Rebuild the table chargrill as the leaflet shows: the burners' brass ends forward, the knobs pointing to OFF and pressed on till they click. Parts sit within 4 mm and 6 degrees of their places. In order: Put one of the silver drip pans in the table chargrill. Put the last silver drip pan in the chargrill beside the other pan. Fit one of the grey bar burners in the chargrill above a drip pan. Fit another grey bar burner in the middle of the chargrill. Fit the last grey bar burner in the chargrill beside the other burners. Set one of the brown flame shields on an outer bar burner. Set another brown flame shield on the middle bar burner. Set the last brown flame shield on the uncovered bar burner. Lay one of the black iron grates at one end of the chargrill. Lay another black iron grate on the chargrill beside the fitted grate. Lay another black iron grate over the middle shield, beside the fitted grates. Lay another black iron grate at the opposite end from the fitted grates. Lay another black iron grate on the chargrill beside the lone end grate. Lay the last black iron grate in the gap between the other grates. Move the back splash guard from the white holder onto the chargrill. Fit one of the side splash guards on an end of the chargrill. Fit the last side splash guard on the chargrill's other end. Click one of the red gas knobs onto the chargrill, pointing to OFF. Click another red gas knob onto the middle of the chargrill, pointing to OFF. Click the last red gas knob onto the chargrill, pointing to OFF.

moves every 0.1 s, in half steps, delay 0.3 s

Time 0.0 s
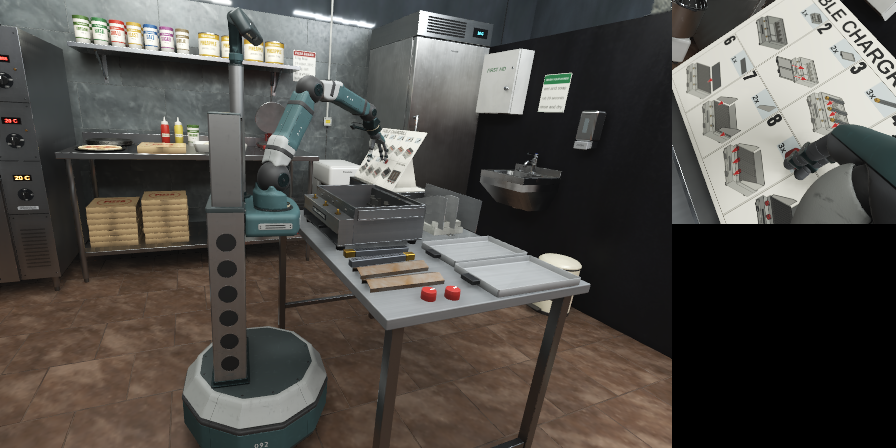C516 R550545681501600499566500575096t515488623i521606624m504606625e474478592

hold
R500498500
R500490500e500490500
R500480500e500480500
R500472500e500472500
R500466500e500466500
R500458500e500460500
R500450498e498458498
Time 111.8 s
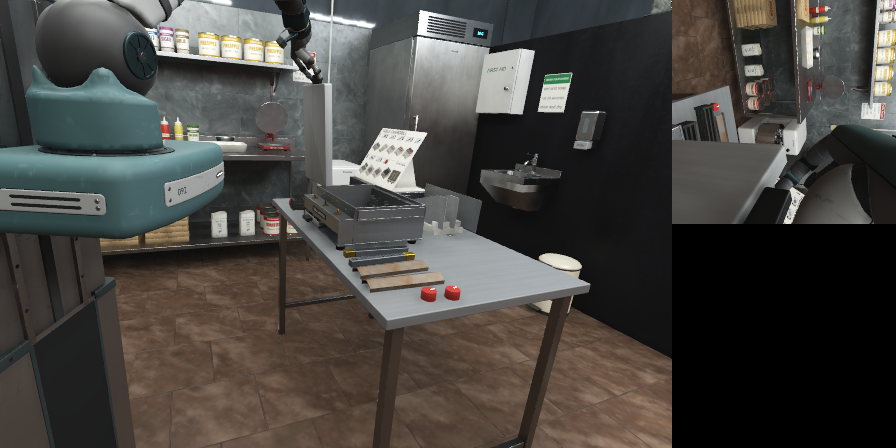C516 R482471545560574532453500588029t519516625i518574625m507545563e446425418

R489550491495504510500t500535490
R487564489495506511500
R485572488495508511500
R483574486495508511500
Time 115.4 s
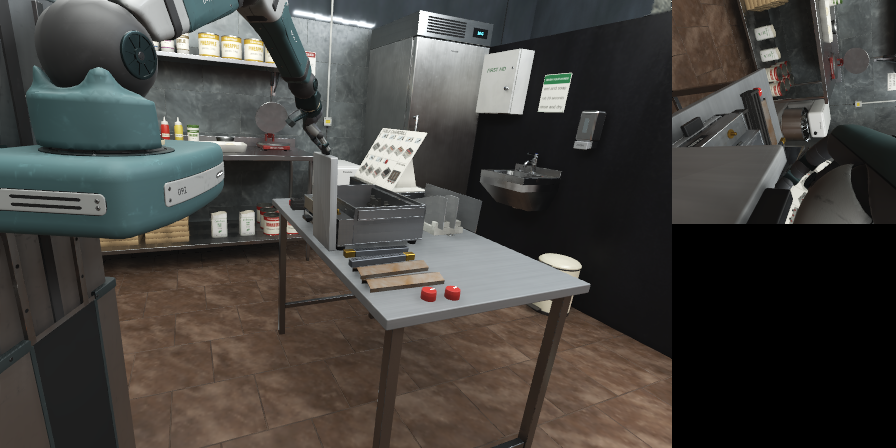C516 R491524545555580522463500593028t517516624i518574625m507545563e453443431

R463504486497500506500
R454506483497500508500
R444508480495500510500
R440510477495500510500
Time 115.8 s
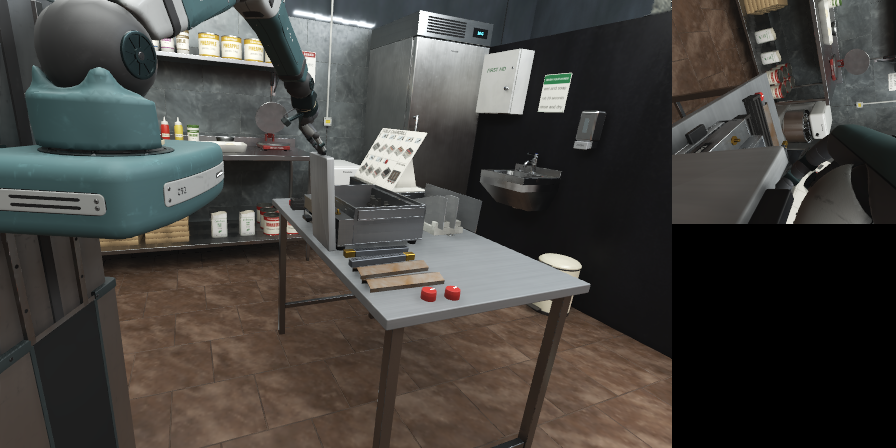C516 R487524544553582522463500593028t516516624i517574625m507545563e451441430

R444512478495500510500
R452512481495500508500
R463508486497500506500
R473506491498500504500
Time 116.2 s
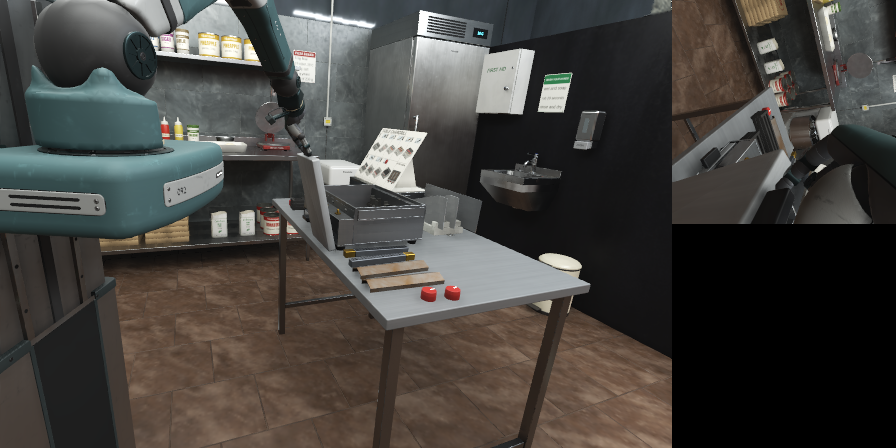C516 R475526539548586519463500593028t516516624i517574625m507545563e447436428

R484502496
hold
hold
hold
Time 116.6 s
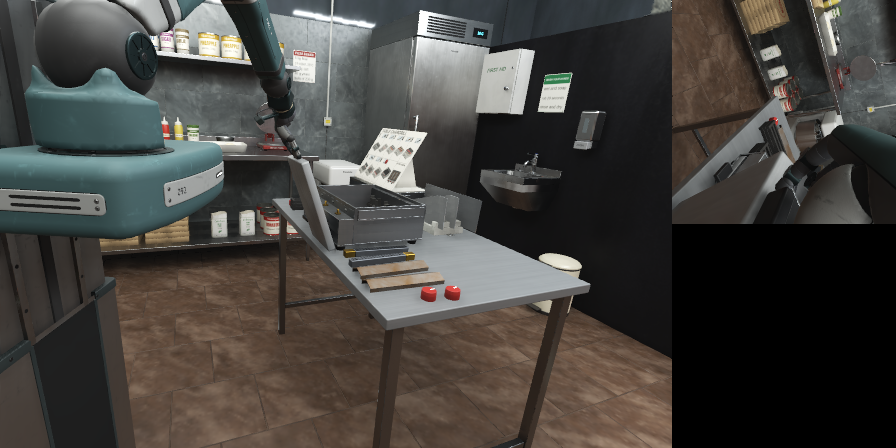C516 R468527536545588518463500593028t516516624i517574625m507545563e444434427

R487504495500500502500
R473510489498500504500t504535490
R461514486497500506500
R454520483497500508500
R444528480497500510500
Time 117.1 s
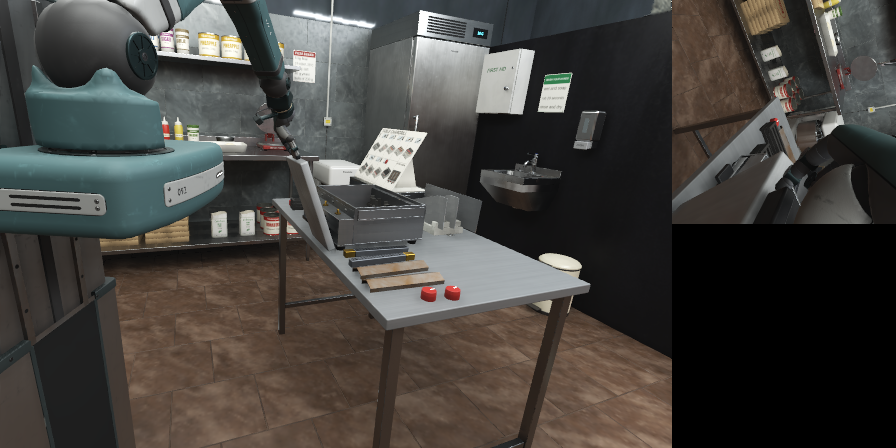C516 R467528536544588518463500593028t516516624i517574625m507545563e444434427

R436536477495500510500
R434542475495500510500
R434546475497500510500
R436550477497500510500
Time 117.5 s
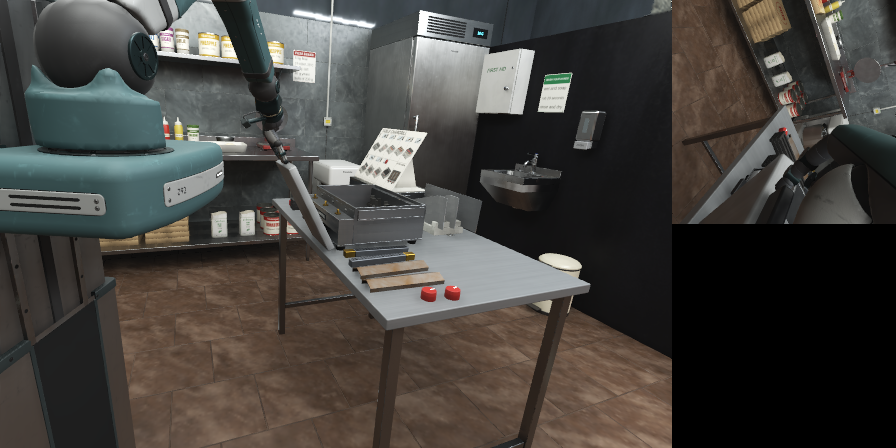C516 R457532532540590516463500593028t517516624i517574625m507545563e441433426

R440554477495500510500
R444556478497500510500
R446560480497500508500
R450564482497500508500
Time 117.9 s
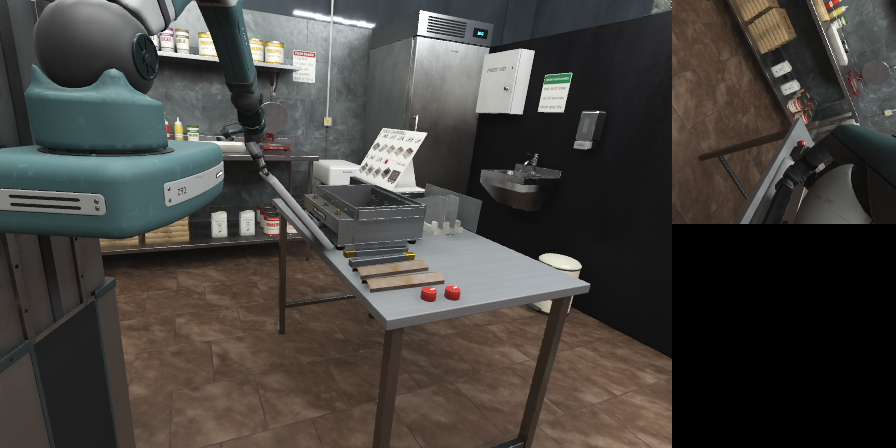C516 R444542526533593514463500593028t517516624i517574625m507545563e436434428

R454570483497500508500
R460574484497500506500
R465574486497500506500
R471576489
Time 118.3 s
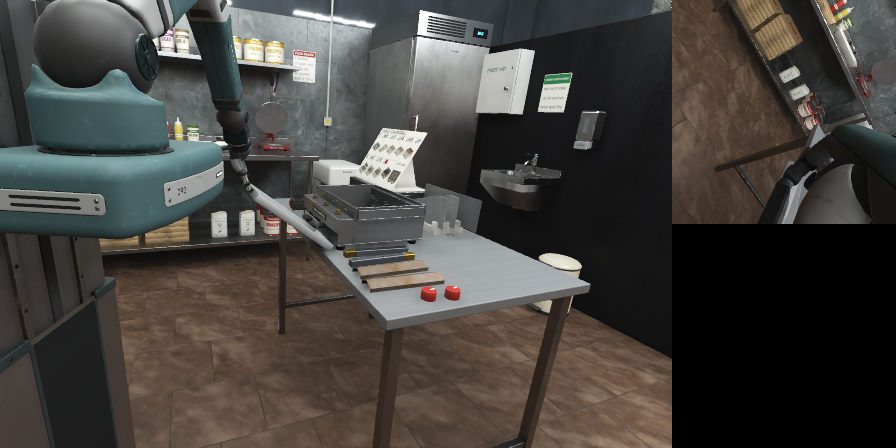C516 R433556522528595511463500593028t517516624i517574625m507545563e432439432

R477578491500500504500
R483580494
R487580495
R488580497500500502500
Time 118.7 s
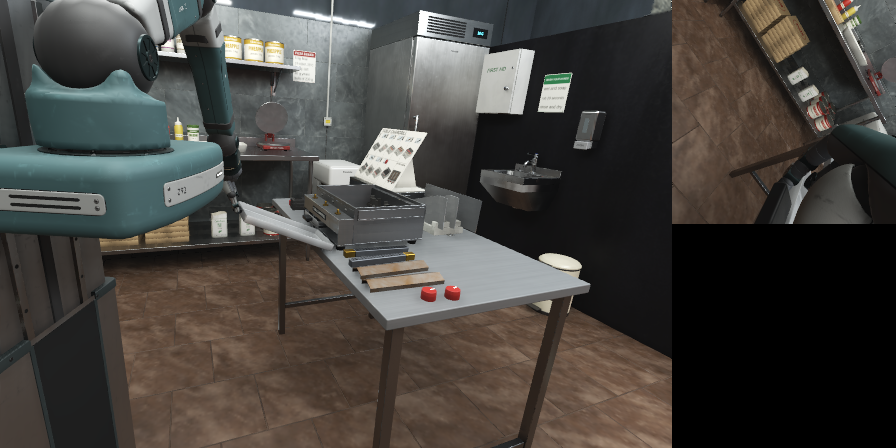C516 R425572519525596510463500593028t517516625i517574625m507545563e429449437

R492580497
R498582498
R502580500
R506580503502500498500
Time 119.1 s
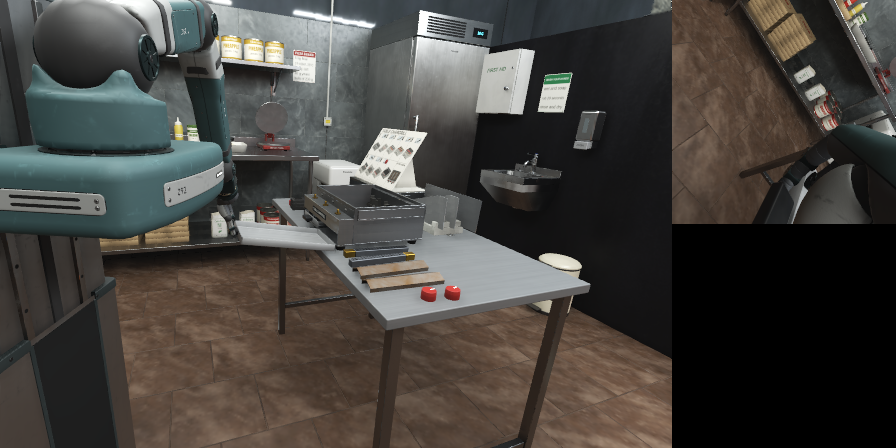C516 R423590518523597509463500593028t517516625i517574625m507545563e427463443

R510578503
R511576505
R513572505500500498500
R517566506
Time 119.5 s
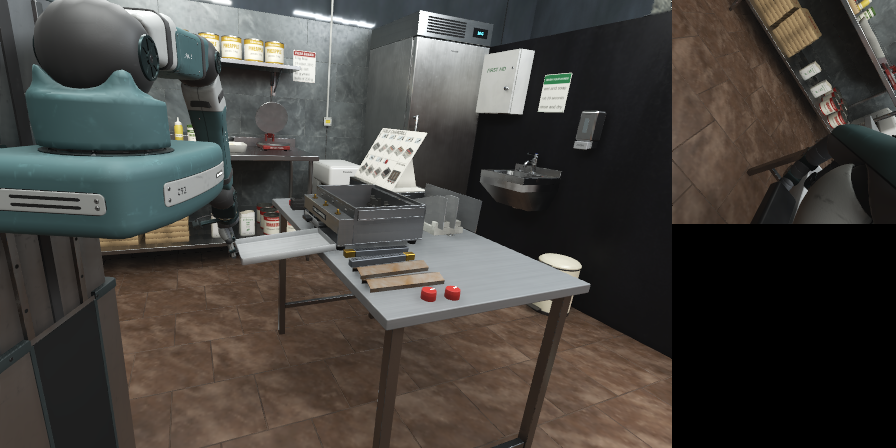C516 R423608518524597509463500593028t518516625i517574625m507545563e427479446

R519558506502500498500
R519548506502500496500
R519538508
R517522508502500498500
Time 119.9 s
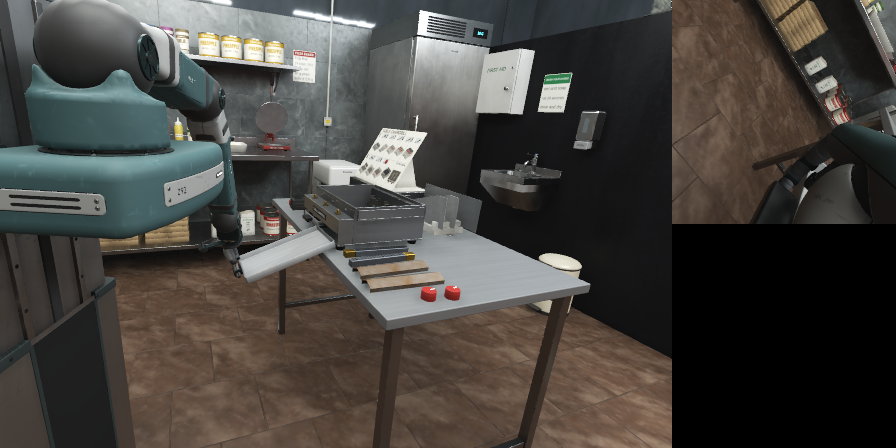C516 R426624520525596509463501593028t518516625i517574625m507545563e429496445

R515508506502500498500
R510498505
hold
hold
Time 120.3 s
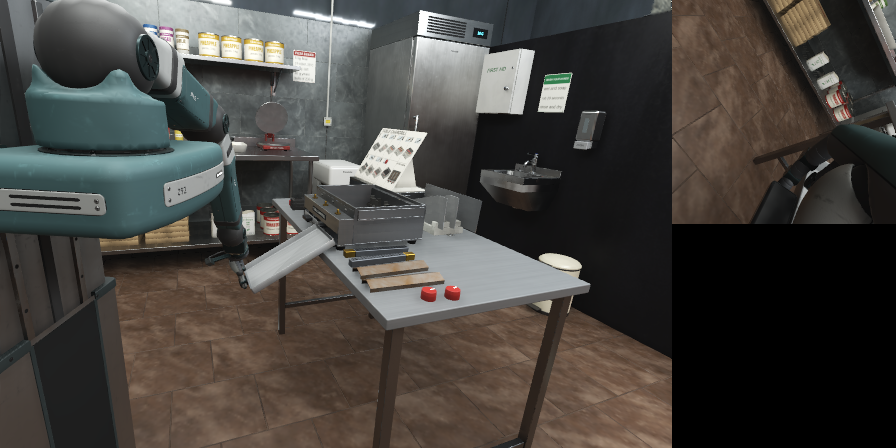C516 R431633521527596510463500593028t518516625i517574625m507545563e431507444

hold
R496484498
R490470495
R485454494500500502500
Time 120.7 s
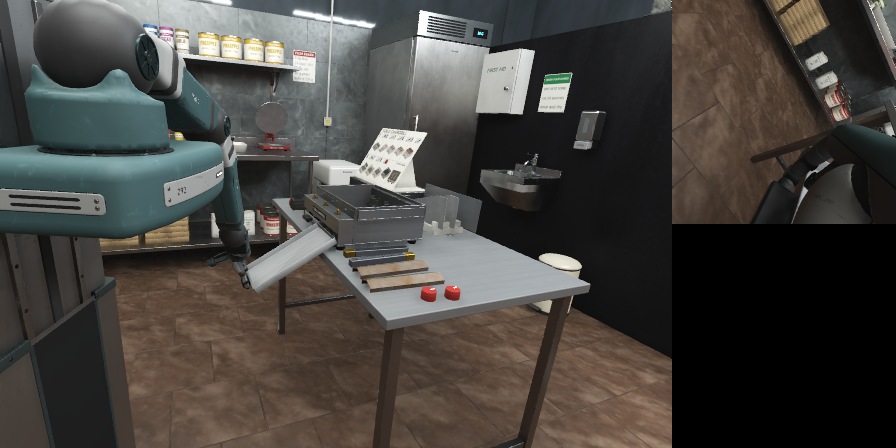C516 R432633522528595511463500593028t518516625i517574625m507545563e432507443

R483444494
R483432494498500502500t501535490
R483424494498500502500
R488420497
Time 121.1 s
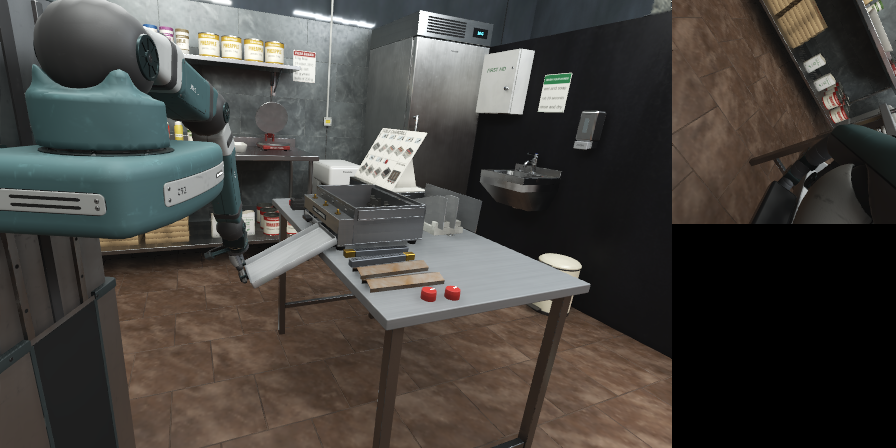C516 R430626521527596511463500593028t518516625i517574625m507545563e431501445

R496420498
R512426503
R527432511500500496500
R548444519503500494500
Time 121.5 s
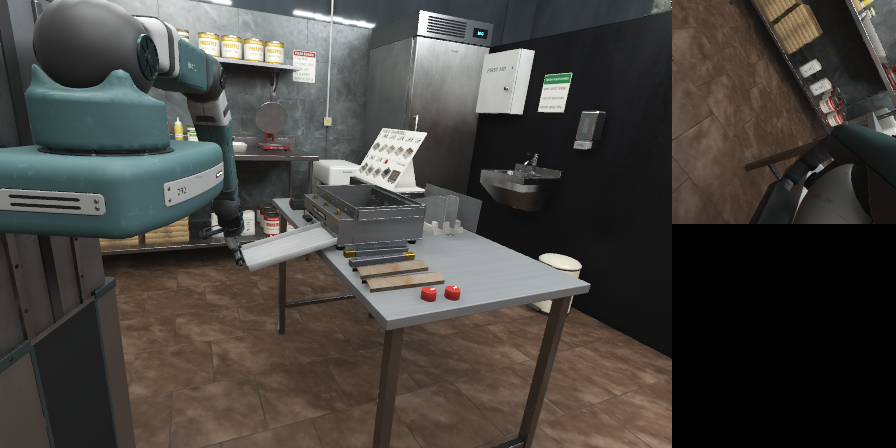C516 R427610520526596511463500593028t518516625i517574625m507545563e429484446

R566460525503500490500
R579476529503500488500
R583484531505500489500
R585492531505500487500
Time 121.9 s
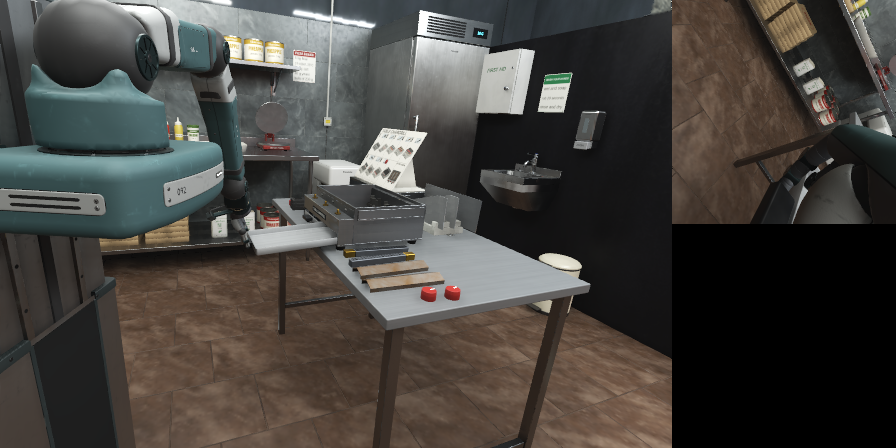C516 R435598523529595512463500593028t517516625i518574625m507545563e432472445

R587496532505500487500
R587498530507500487500
R587498532507500487500
R587500532505500487500
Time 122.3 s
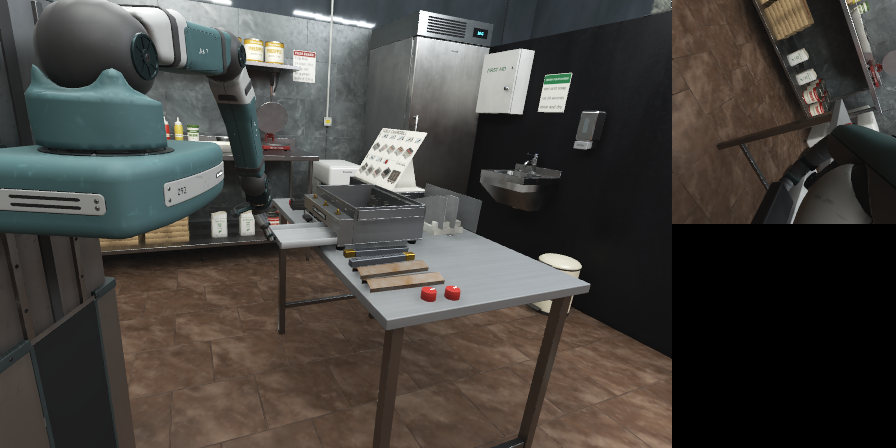C516 R452595530537592515463500593028t517516625i518574625m507545563e440474445

R587502532505500487500
R581502529505500487500
R576502526505500489500
R564502523505500490500
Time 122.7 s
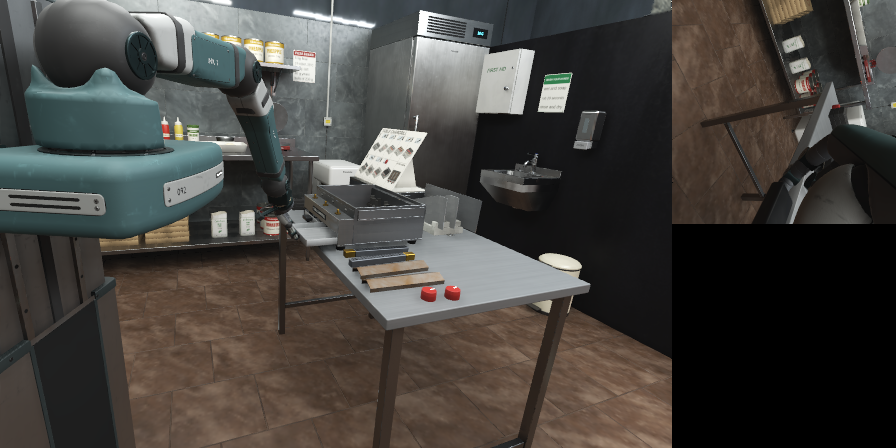C516 R471594538546587518463500593028t517516624i518574625m507545563e448481444

R552502518503500490500
R541500513503500492500
R531500509503500494500
R523500507
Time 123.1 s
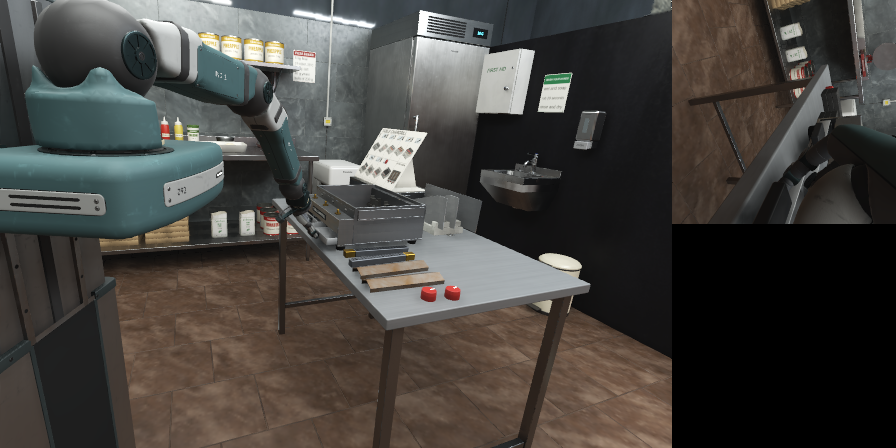C516 R486595543552583521463500593028t517516624i517574625m507545563e454490443

R519500506500500496500
R512500503
R506500501
hold
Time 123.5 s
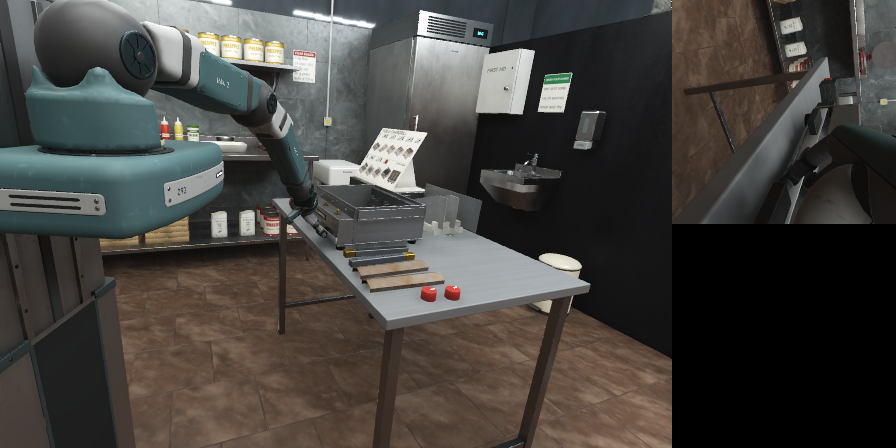C516 R491594546555580522463500593028t517516624i517574625m507545563e456495442

hold
Rt501518496i500482496
Rt501500500i500499500
Rt500498500i500502500
Rt500496500i501504500
Rt499494500i500507500m500499503
Rt499496500i499507500m500499506
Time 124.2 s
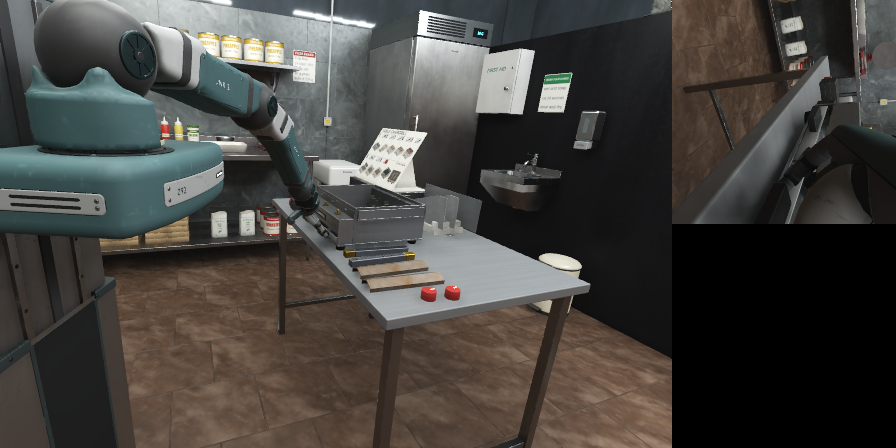C516 R492594546556580522463500593031t517514624i517576626m507545563e456496442

Rt499499500i498503500
Rt499502500m500500506
Rm500500505
Rm500499505
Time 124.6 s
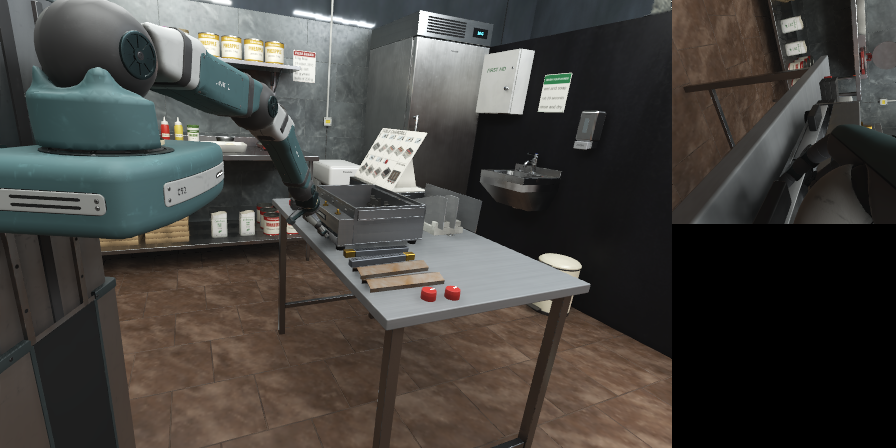C516 R493595546556580522463500593039t516509625i517583626m507544567e456496442

Ri500499500
hold
hold
R500500500
R500496500
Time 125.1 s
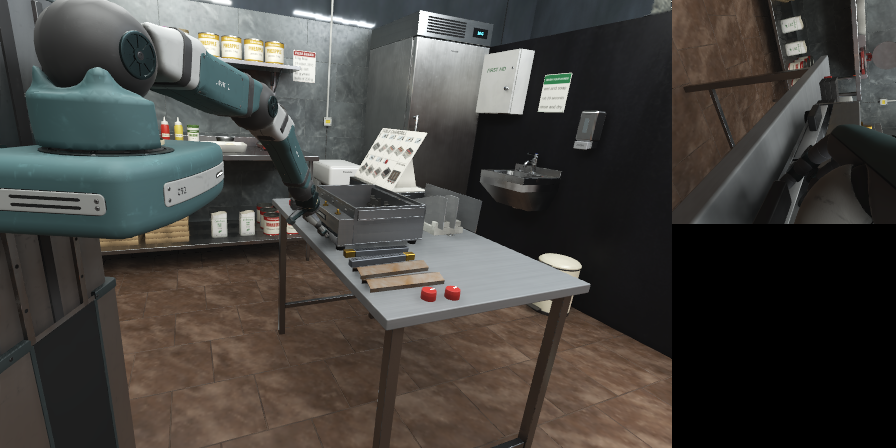C516 R493595546556580522463500593036t515511624i516582626m507543574e456496442

R500478500
R500456500
R500442500
R500434500
R500424500500500500500
R500418496t500504500i500496500
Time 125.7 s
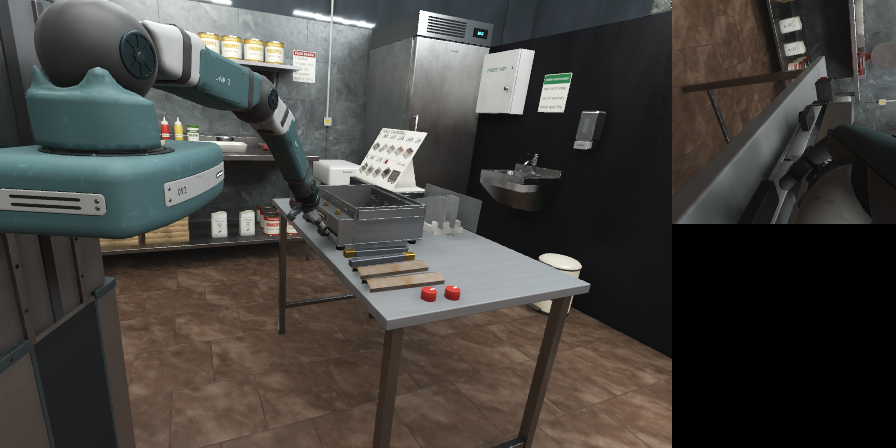C516 R493590546556580522463500593036t515511624i516582626m507543574e457491442

R500436478500502500500t500508499i500492499m500500499
R501464458500504502500t500504500i500496500m499500500
R499506436498504504500t500504500i500495500
R497536419498506504500t500503500i500496500m500500501
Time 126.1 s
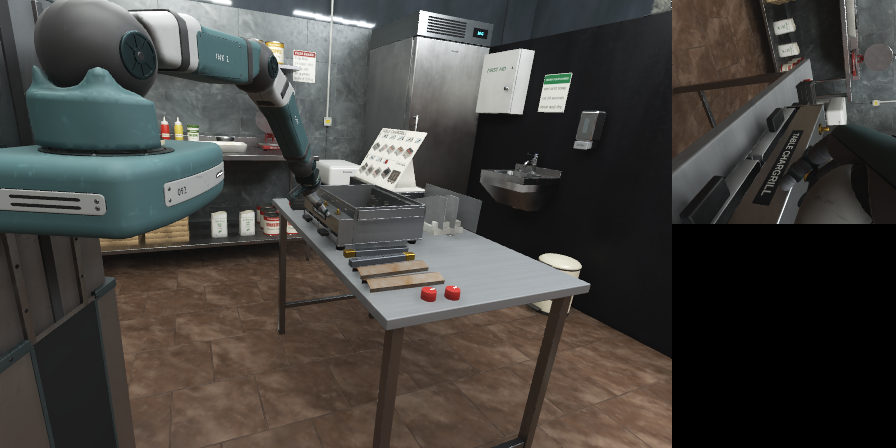C516 R492574546556580523463500593035t515512624i516581626m507543574e456476442

R494548409498506504500t500504500
R492546407498506502500t499500500i500499500
R491540402498506502500t500508499i500492499m500500498
R489534402498506502500t500502500i500499500m500501500
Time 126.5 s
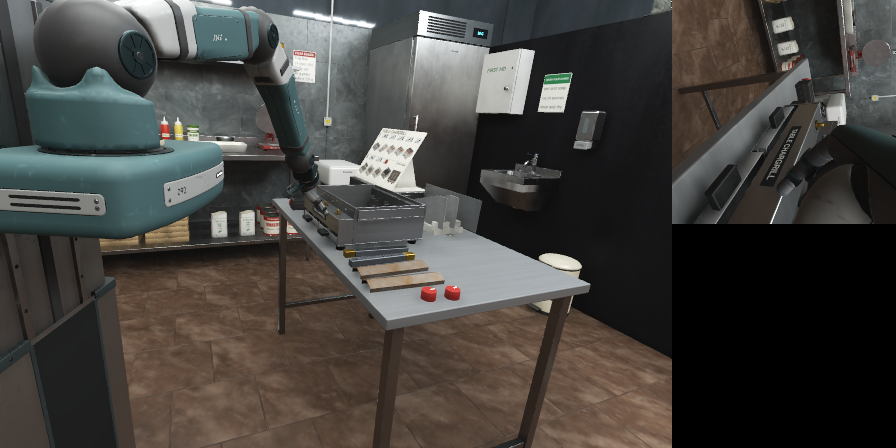C516 R492574533555581520466500594025t516518624i516574625m506543574e457464439

R488526410498506502500t500508499i500493499m500500499
R488520422498504502500t500498501i500503501m500500501
R492514441500504502500
R495510457
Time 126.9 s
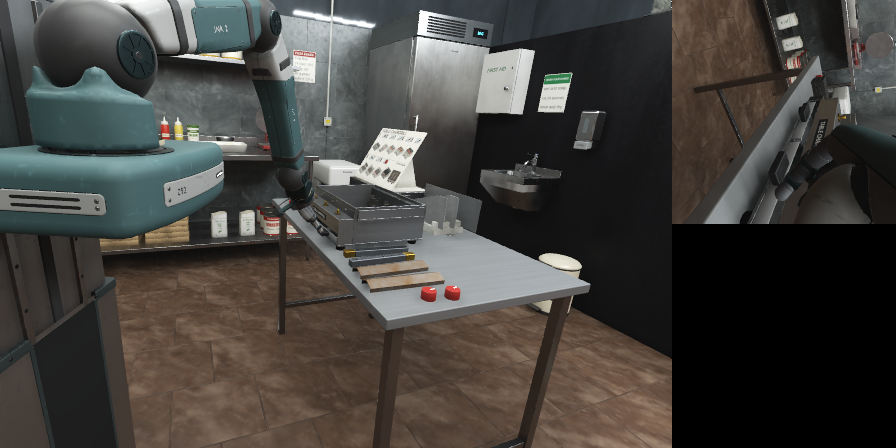C516 R489582512555582518469500595017t515524624i516569625m506543573e459460437

R498506478
R501500494498500500500
hold
hold
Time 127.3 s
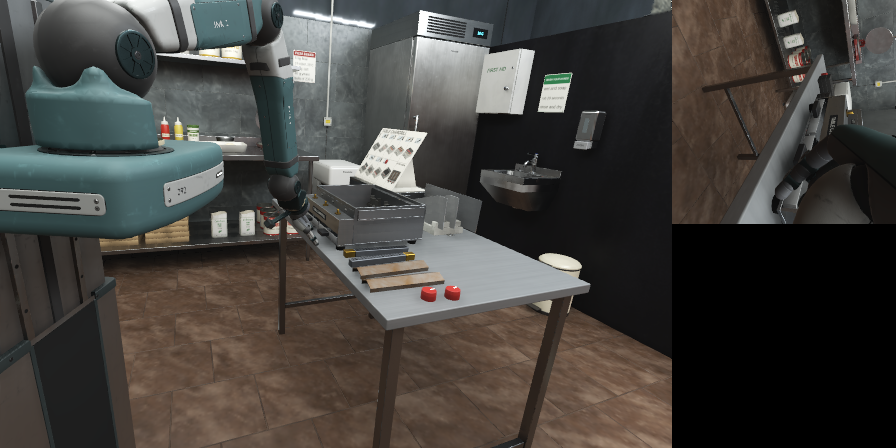C516 R487586499554583516472499596020t515522625i516571626m506543574e460457436

hold
hold
R500502500
hold
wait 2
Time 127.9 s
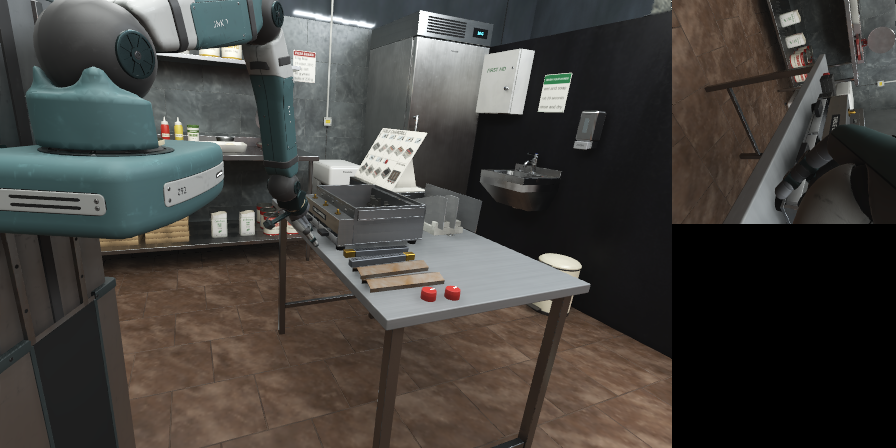C516 R487586498554583516472500596020t515522625i516571626m506543574e460457436

B503500501
B511500503
B524500505
B537500506
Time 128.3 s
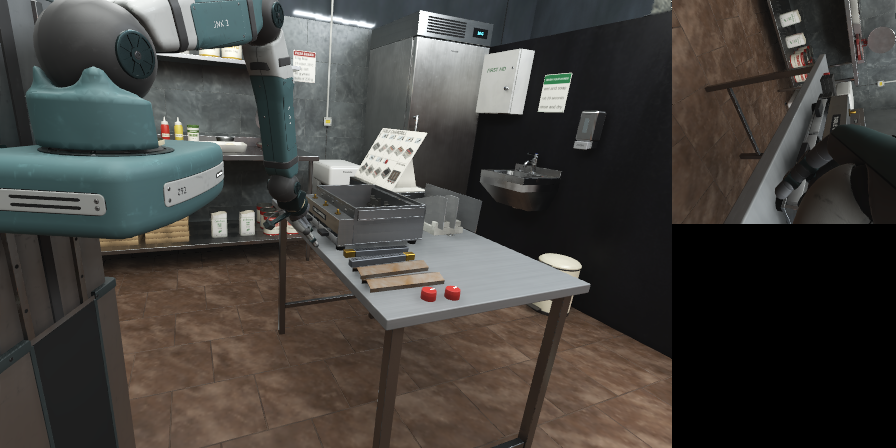C516 R487586498554583516472500596020t515522625i516571626m506543574e460457436

B547500507
B555500510
B561500512
B564501514
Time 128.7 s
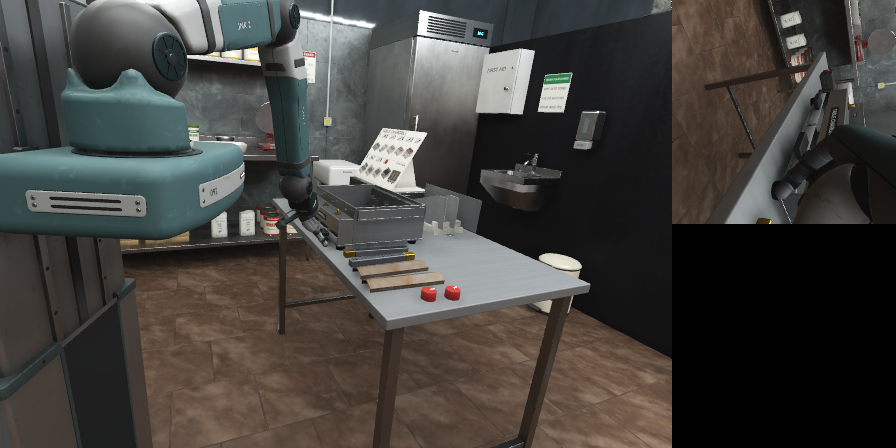C516 R496586500554583517470500595020t515522625i516571626m506543574e468457437

B564501515
B562501513
B556500511
B549500510
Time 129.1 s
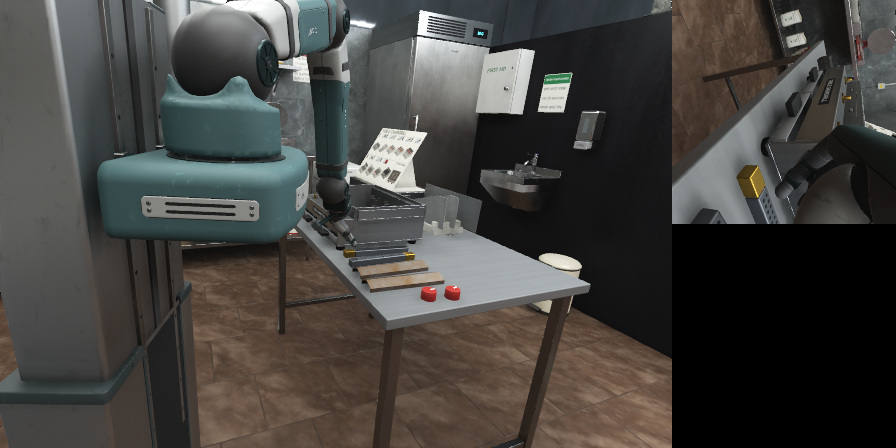C516 R517586503553583519466500594020t515522625i516571626m506543574e490457439

B539500510
B527500508
B515500504
hold
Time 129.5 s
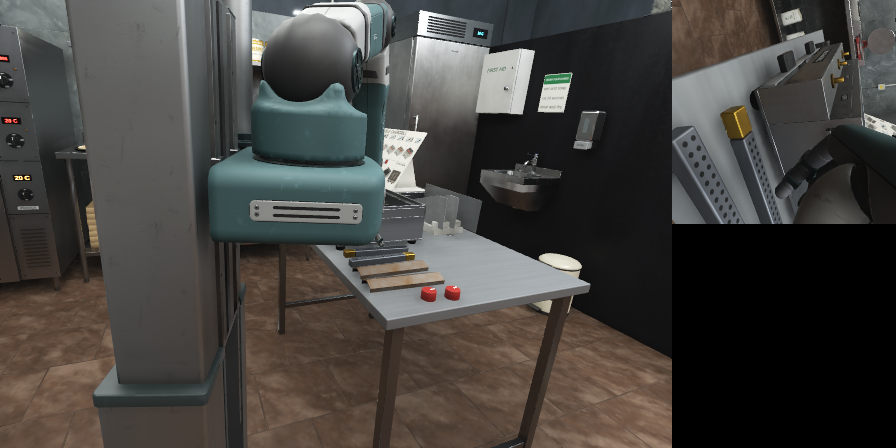C516 R536586506552583521463500593020t515522625i516571626m506543574e512457442

hold
hold
hold
hold
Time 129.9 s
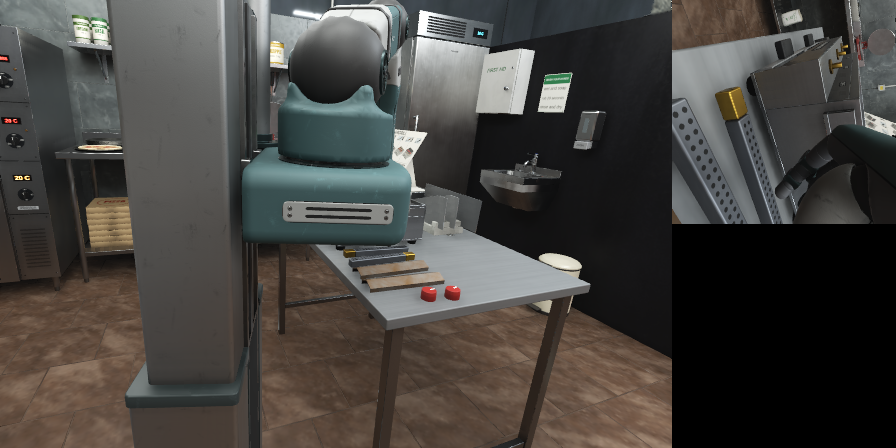C516 R540586507552583521462500593020t515522625i516571626m506543574e519457443

R498504502
R498508504
hold
hold
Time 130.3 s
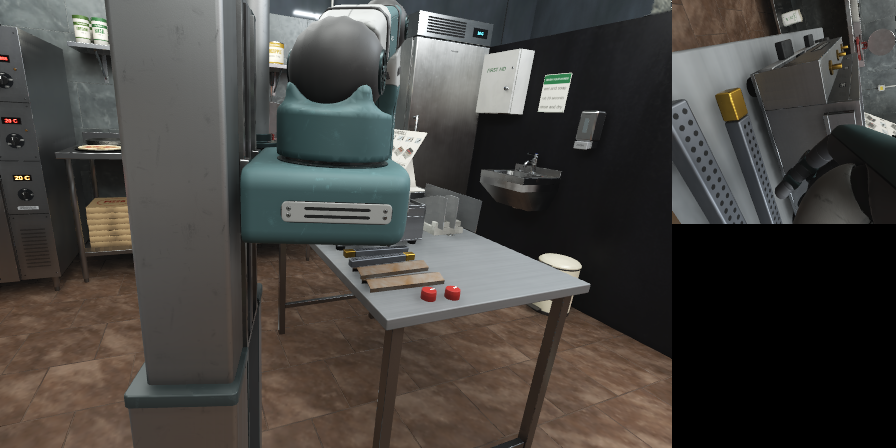C516 R539586507552583521462500593020t515522625i516571626m506543574e519457443

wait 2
R500500500
R502510500500500498500
R504528498502498496500
R504542498503498494500
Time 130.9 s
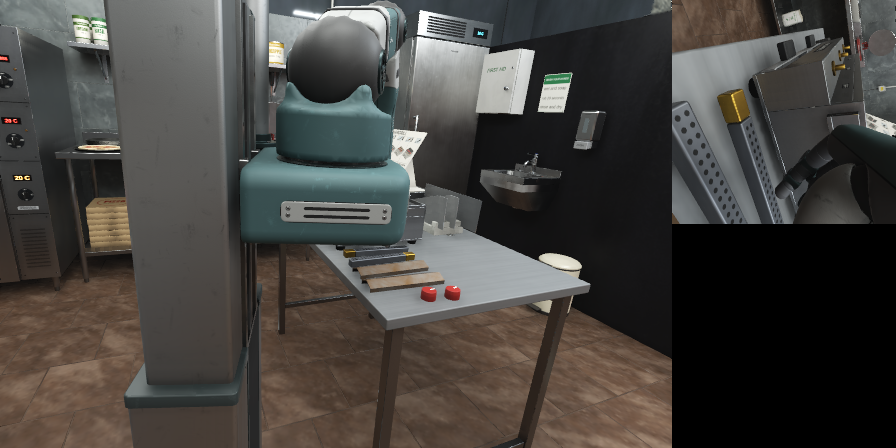C516 R539587508552583521462500593020t515522625i516571626m506543574e519458443

R502550498
R502546500
R500538498
R498524498
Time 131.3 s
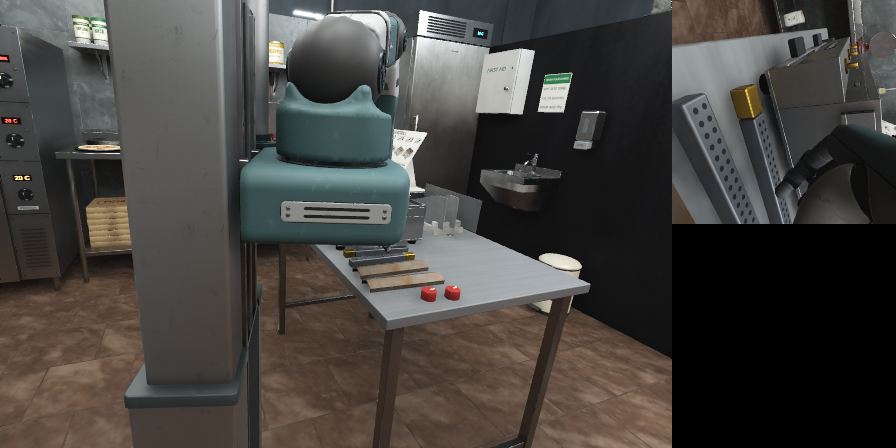C516 R540593508553581523461500592020t515522625i516571626m506543574e519463445

hold
hold
Rt500507500i500494500
R500500500
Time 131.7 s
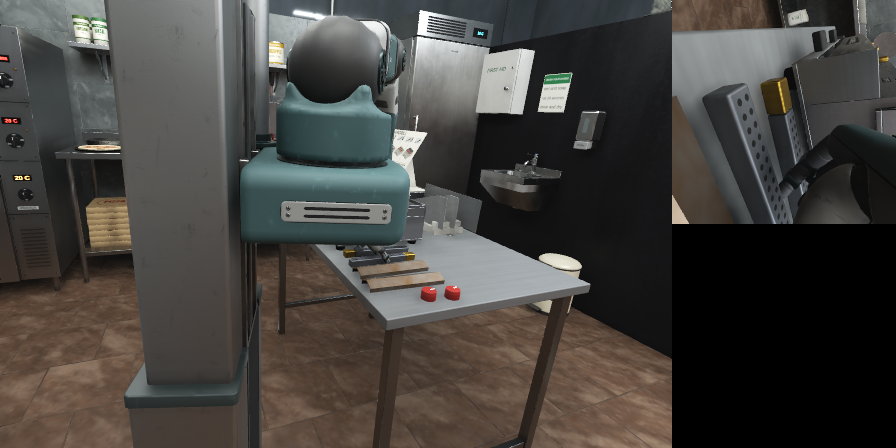C516 R540601508554581523461500592020t515522625i516571626m506543574e520471446

Rt500507500i500494500
Rt500506500i500493500
Rt500503500i500493500
Rt500506498i500492498
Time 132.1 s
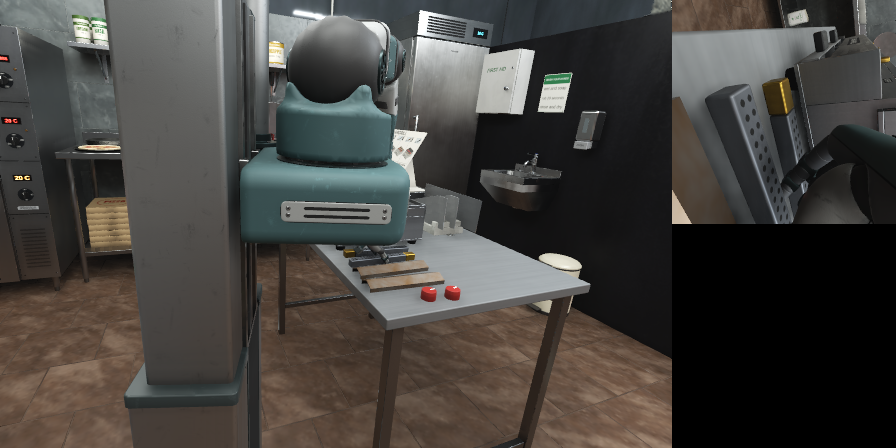C516 R540601508554581523461500592014t515527625i516567626m506543574e520471446

Rt501518494i502482493m500500497
Rt503528489i505473488
Rt503530487i505472487m500500497
Rt503531487i505471487m500500497
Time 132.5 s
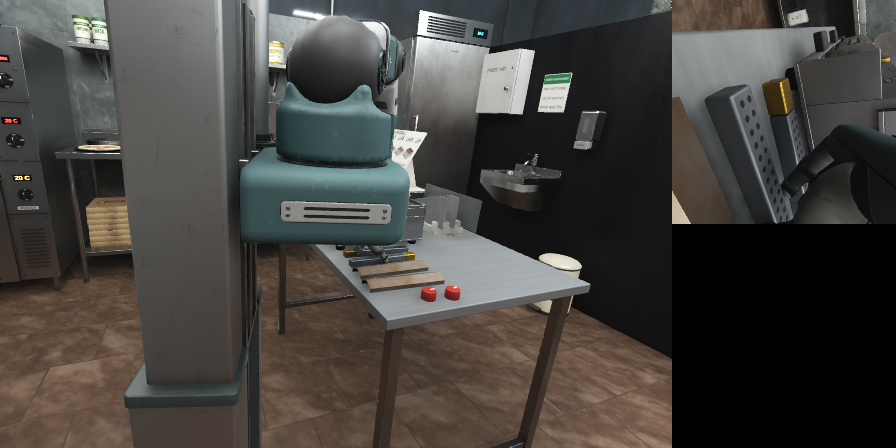C516 R540601508554581523461500592009t515529625i515563626m506543574e520471446

Rm500500497
Rt503530488m500500497
Ri503470486m500500497
hold
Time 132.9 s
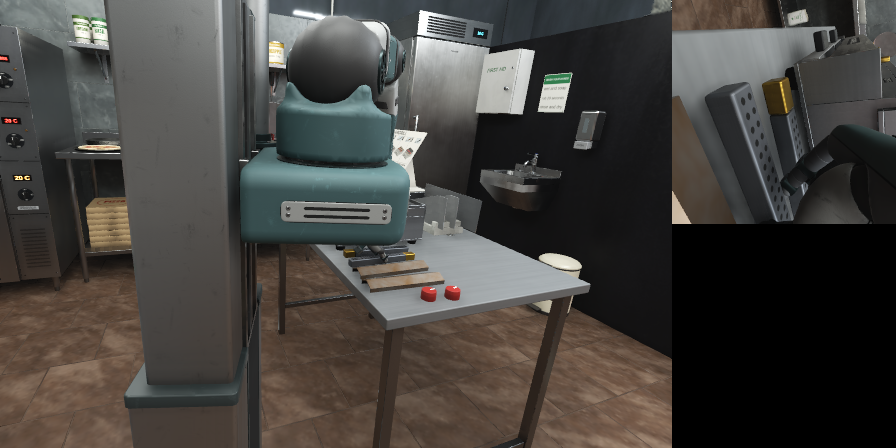C516 R540601508554581523461500592007t516531624i517563626m506544570e520471446

Rm500500497
R498496500
R498476500m500500497
R500452500500500500500
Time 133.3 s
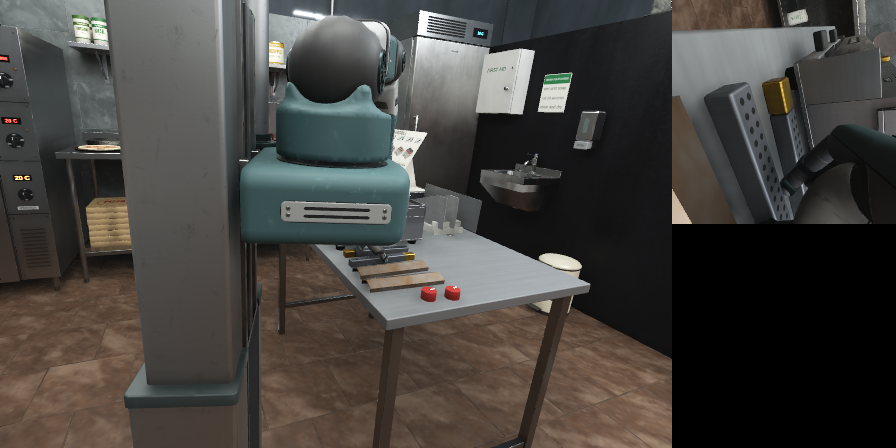C516 R540601508554581523461500592007t516530624i517563626m507544567e520471446

R504430500497506506500
R508420499495512513500m500501499
R512424499492518519500
R514436498491522523500
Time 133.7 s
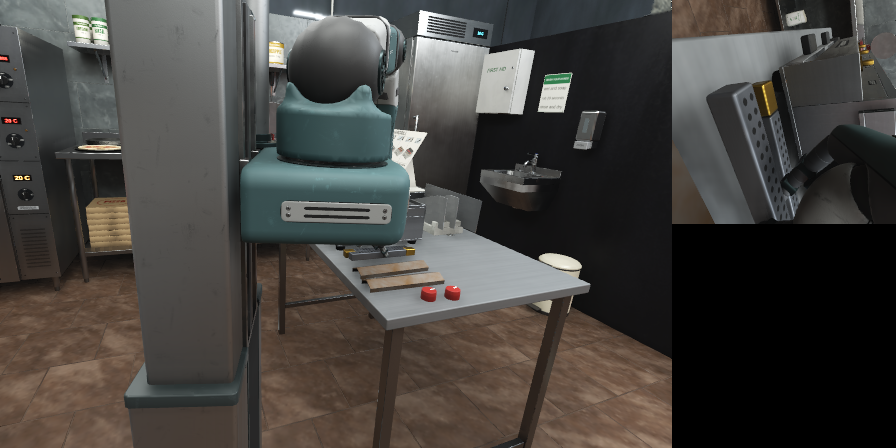C516 R540594508553582522461500592008t516530624i517563626m507544563e520467445

R516444498491526525500
R516446498489528525500
R516444498489526523500
R516444498489526523500
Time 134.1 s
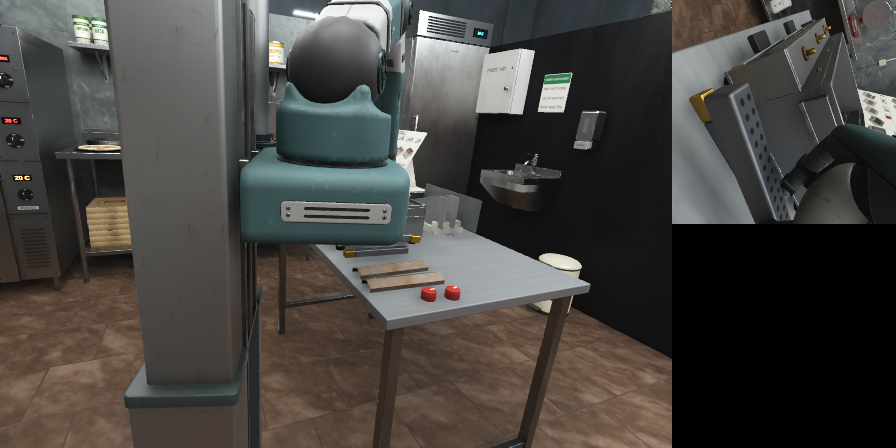C516 R542580507543590511475501597008t516530624i517563626m507545563e520452440

R517448496489528523500
R517452494490528521500
R515460492490528521500
R513466489490530521500
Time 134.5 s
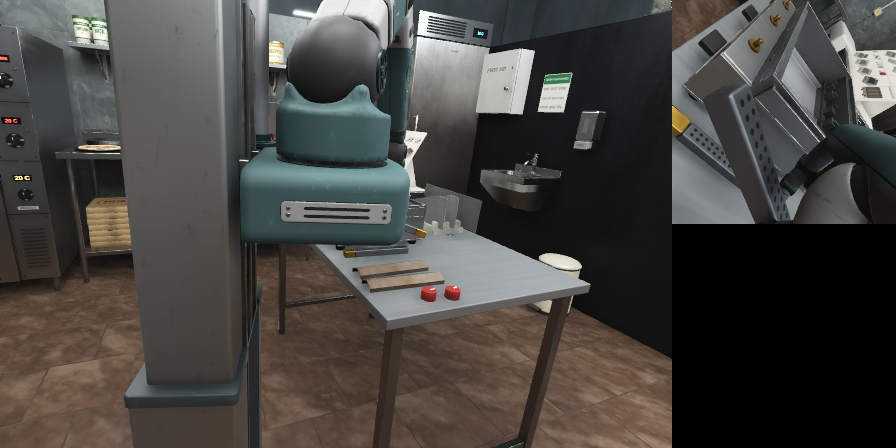C516 R545569506527596496494506600008t516530624i517563626m507545563e521442435

R512472485490530519500
R510474481490530519500
R508478479490530517500
R508482479490530517500
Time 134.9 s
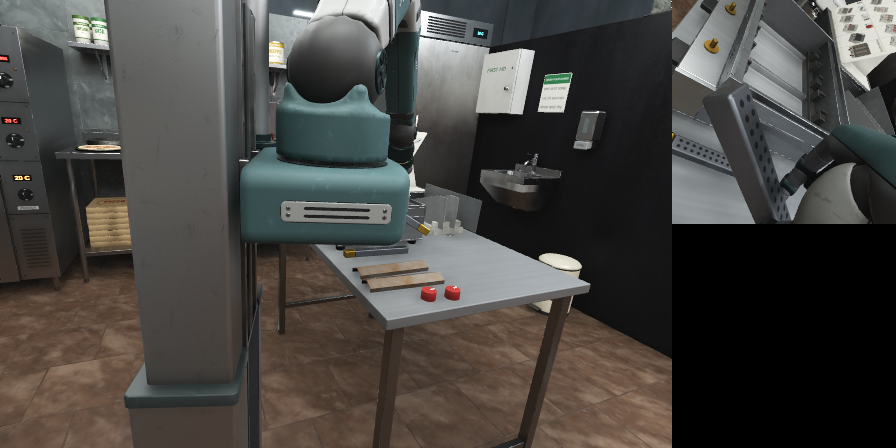C516 R547561504510598484515514598008t515530624i517563626m507545563e522437431

R508486479488530517500
R509488477488530517500t505530488
R509490475488532515500
R507490473488532515500
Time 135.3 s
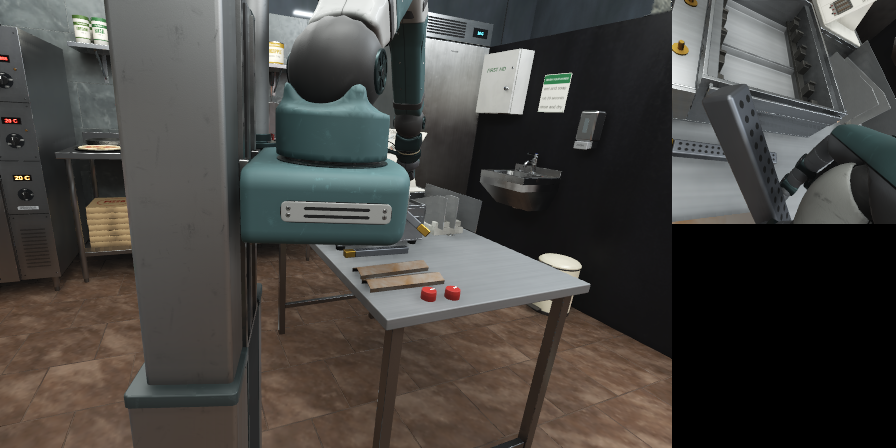C516 R548557499492597477534525591008t515531624i517563626m507545563e523434428

R507492473489532513500
R507492473489532513500
R505492472489532513500
R505494472489532513500
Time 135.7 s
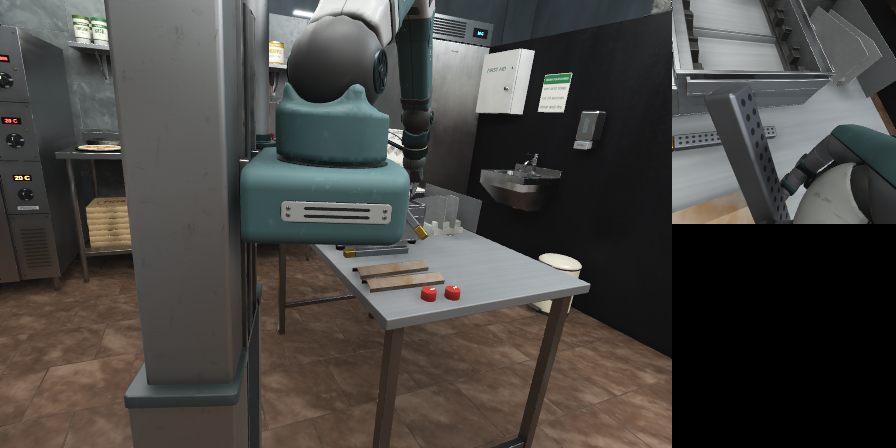C516 R549555493475593472551537578008t516530624i517563626m507545563e525433426

R507494473487532511500
R507494473487534511500
R505494472487534511500
R505494470487532509500
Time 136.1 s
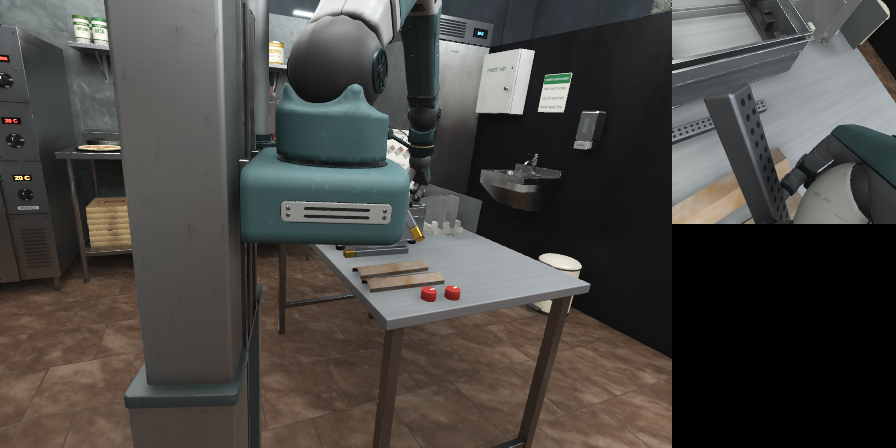C516 R549553487460587472564548560008t516530624i517563626m507545563e527432425

R505492470487532509500
R505492470485532508500
R503494472485532508500
R503494472485532506500
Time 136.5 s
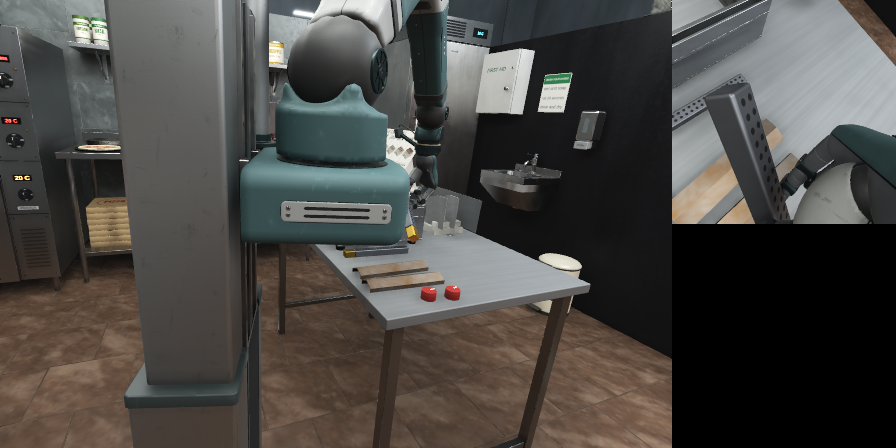C516 R550552482447582476573558537008t516530624i517563626m507545563e528432423

R503492470485534506500
R503492470485534504500
R503494472483532504500
R503494472483532504500
